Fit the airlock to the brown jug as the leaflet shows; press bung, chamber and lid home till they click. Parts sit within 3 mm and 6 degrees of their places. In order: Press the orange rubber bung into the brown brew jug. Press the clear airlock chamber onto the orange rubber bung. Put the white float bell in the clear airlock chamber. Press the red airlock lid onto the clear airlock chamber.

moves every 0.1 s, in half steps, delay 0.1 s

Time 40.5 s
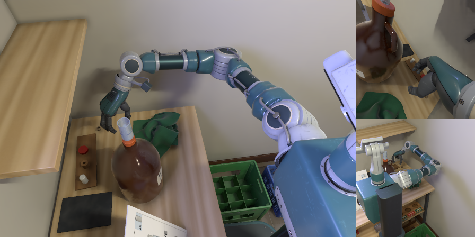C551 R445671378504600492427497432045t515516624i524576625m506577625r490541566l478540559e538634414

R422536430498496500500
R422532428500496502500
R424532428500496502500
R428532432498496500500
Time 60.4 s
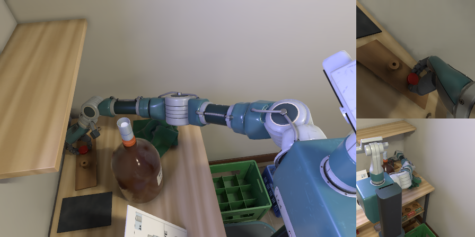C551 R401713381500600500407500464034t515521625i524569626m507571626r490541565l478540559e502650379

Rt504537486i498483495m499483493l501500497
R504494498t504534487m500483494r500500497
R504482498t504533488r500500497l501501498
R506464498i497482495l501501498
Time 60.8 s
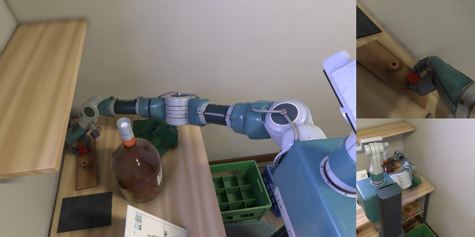C551 R401713381501600500407500464030t515525624i525569625m506570625r490541562l479540556e502650379

R510446497r500500497l500500498e511482527
R514432497l500500498
R526416499r500501497l500500498
R542408500
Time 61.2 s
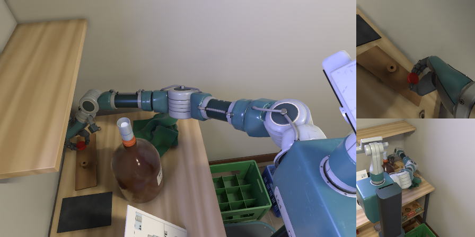C551 R402702381500600500407500464030t515525624i525569625m506570625r490541559l479540554e505647385

R556408501l500501498
R564412499r499501498
R572420496
R576424496
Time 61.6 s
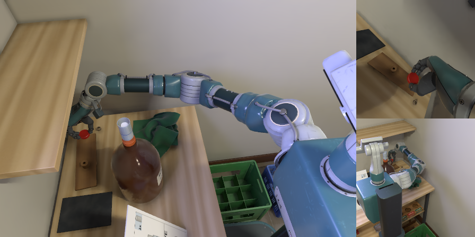C551 R412683382500600500407500464030t515525624i525569625m506570625r490542557l478541552e515642398

R578424494e557464549
R578424490e554460543
R575424486
R573422484
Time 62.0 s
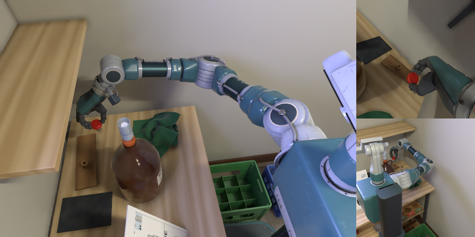C551 R428666381499600500406500465030t515525624i525569625m506570625r490542556l478541551e528635409

R569420478500498498500
R565416475
R560416469
R558414465
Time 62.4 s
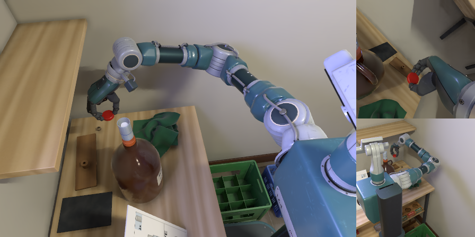C551 R443649376500600500407500464030t515525624i525569625m506570625r490542556l478541551e537627415

R554414461
R552416457
R550416451
R545418446
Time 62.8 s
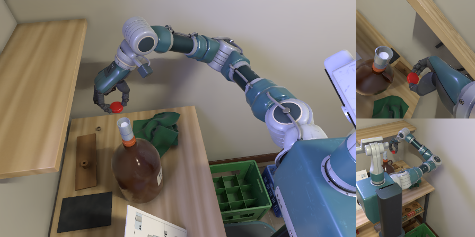C551 R454631368500600500407500464030t515525624i525569625m506570625r490542556l478541551e537623415

R539426440
R535440434
R525460435
R515480441e463488478
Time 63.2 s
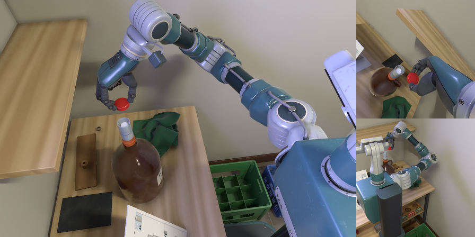C551 R463616356500600499407500463030t515525624i525569625m506570625r490542556l478541551e526621410

R508494454
R504500468
R503502484
hold
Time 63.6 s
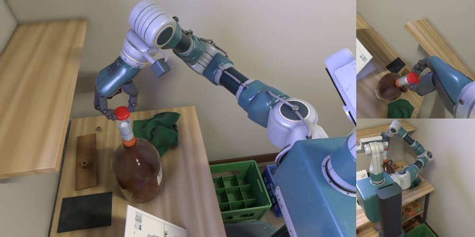C551 R464613346501600499407500463030t515525624i525569625m506570625r490542556l478541551e520620406

R502498496
R502498496500500502500
hold
hold
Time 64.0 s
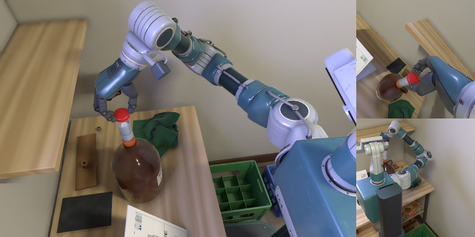C551 R464613345500600499407500463030t515525624i525569625m506570625r490542556l478541551e519620406

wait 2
R502500498
R502502498
Rt505533488i496482494r500501500
hold
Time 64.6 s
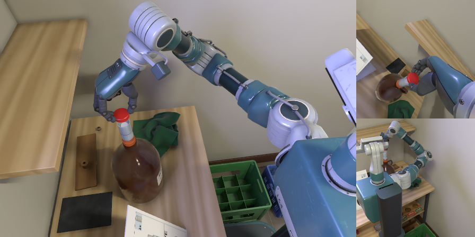C551 R464614345500600499407500463030t515525624i525569625m506570625r490542556l478541551e519620406

hold
R502510500
R502522500
R502524500
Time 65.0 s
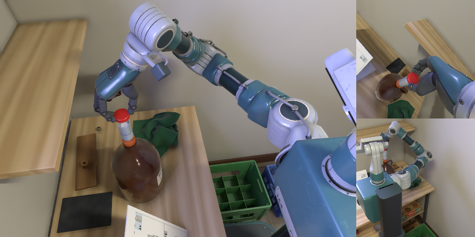C551 R464615345500600499407500463030t516524624i524569625m506569625r490543556l478541551e520620406

R502520500498500500500
R502514498
R502512498t502534487m500485494
R502508498
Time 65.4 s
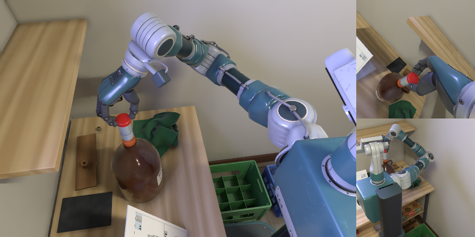C551 R464619346500600498407500463030t516524624i524569625m506569625r490543556l478541551e523622408

R502504498
hold
hold
R502504496
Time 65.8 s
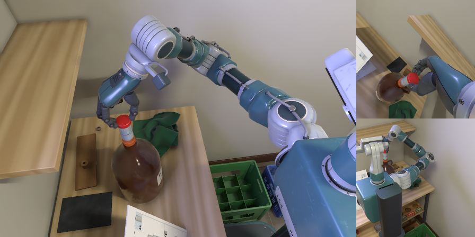C551 R464621346500600498407499463030t515524624i524569625m506570625r490543556l478541551e524623409

R502508496
R502510498
R504510498
R502512498
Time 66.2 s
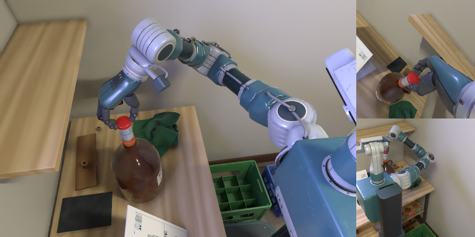C551 R464622345500600498407499464030t515524624i524569625m506570625r490543556l478541551e524623409

R502514498
R502516498
R502516498
hold
